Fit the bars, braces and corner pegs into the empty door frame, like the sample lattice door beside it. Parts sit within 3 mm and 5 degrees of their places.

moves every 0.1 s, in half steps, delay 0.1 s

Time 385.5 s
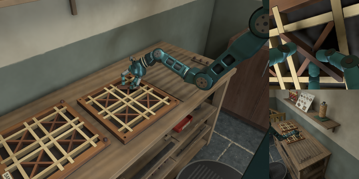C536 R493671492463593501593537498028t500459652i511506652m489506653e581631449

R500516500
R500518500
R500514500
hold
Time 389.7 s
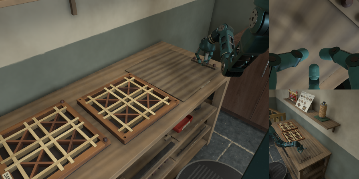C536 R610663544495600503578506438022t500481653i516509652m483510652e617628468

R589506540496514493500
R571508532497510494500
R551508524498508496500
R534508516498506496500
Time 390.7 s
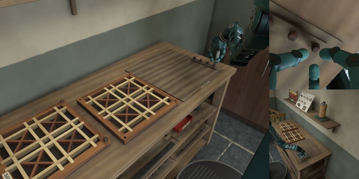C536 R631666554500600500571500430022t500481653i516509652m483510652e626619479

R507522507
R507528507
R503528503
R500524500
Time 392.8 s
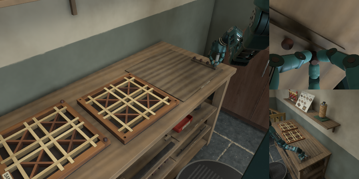C536 R632672555500600500571500430012t500487651i512507651m487508651e627619479

R500466500
R501470499
R500478500
R500490500
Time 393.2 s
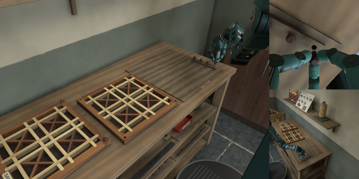C536 R632666555500600500571500430012t500487651i512507651m487508651e627618479

hold
hold
R485494483500496500500
R467488463500492500500
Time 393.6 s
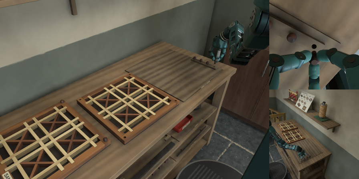C536 R632665555500600500571500430012t500487651i512507651m487508651e627618479

R443484440500486500500
R428486425500482500500
R422488417499478501500
R420490416499478501500
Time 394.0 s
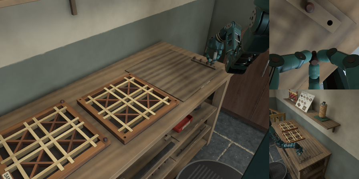C536 R619662542500600501578500438012t500487651i512507651m487508651e622625471

R420492416499478501500
R420494416499478501500
R420494416497478500500
R420494416497478500500
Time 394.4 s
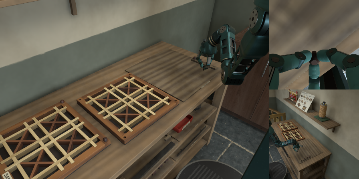C536 R603660524500600501587501451012t500487651i512507651m487508651e615633459

R422496417499478501500
R422496417499478501500
R422496417500478500500
R420498416500478500500
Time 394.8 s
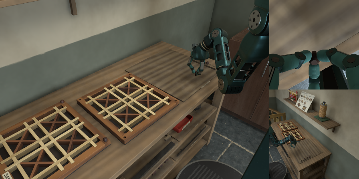C536 R586659506500600500594500466012t500487651i512507651m487508651e610637447

R420500416499478501500
R420500416499478501500
R422498417499480501500
R422500417499480501500
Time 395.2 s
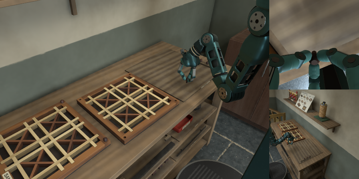C536 R570659489500600501598500481012t500487651i512507651m487508651e607640436

R422500417499478501500
R422502417499478501500
R422502417499478501500
R422502417499478501500
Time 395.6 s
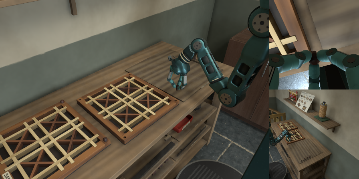C536 R554659471500600501600500496012t500487651i512507651m487508651e606640430

R422504417499478501500
R420504416499478501500
R420504416499478501500
R419504417499478501500
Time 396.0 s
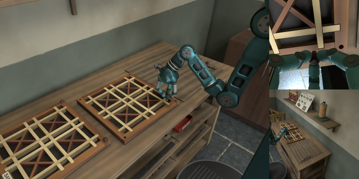C536 R537659453500600501599500513012t500487651i512507651m487508651e602640429

R420506418499478501500
R422506417499478501500
R422508417499480501500
R422508417499480501500i476488484
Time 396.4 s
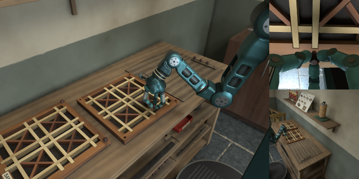C536 R521661436500600500596500528012t500487651i512507651m487508651e593639428

R422508417499478501500
R419510417499478501500
R420512418499478501500i476488484
R423512421499478501500i476488484
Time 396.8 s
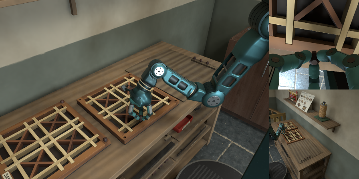C536 R504663418501600500590499543012t500487651i512507651m487508651e581635425

R433512431500482503500i476488484
R444514443500486503500i476488484
R461512460499490501500i476488484
R473510474499492501500i476488484
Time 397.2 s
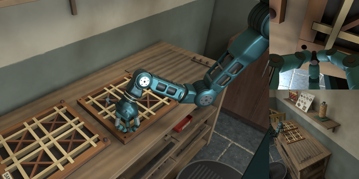C536 R491666404500600501585500553012t500487651i512507651m487508651e569629420

R486506486i476488484
Ri476488484
Rt500517491i476488484
Ri476488484
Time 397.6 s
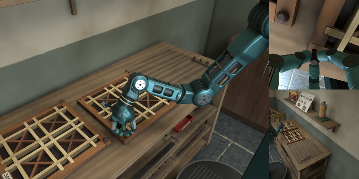C536 R488667401500600500583500556012t500487651i512507651m487508651e566628418

Ri476488484
Ri476488484
R500502500i477488484
R501506501i477488484
R501508501i477488484
